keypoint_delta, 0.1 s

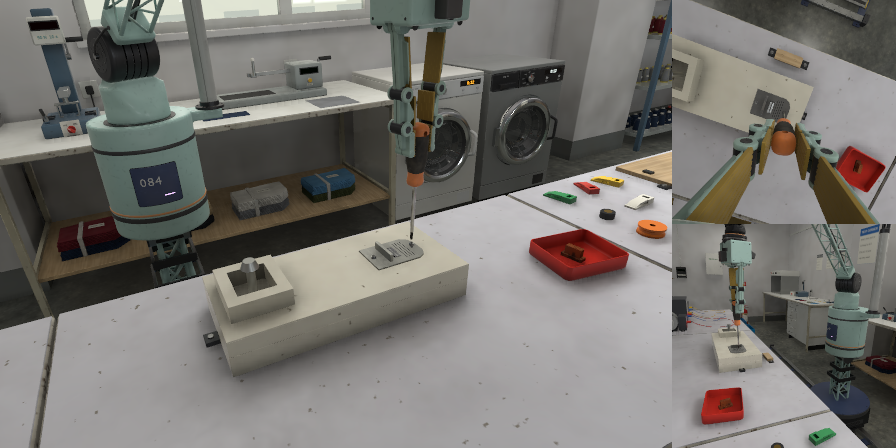R 114 201 687, 0 100 0, 80 0 60, 31. Camera 461, -2 45 89, 100 5 0

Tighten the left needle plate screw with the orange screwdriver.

R500500500525500519476500481
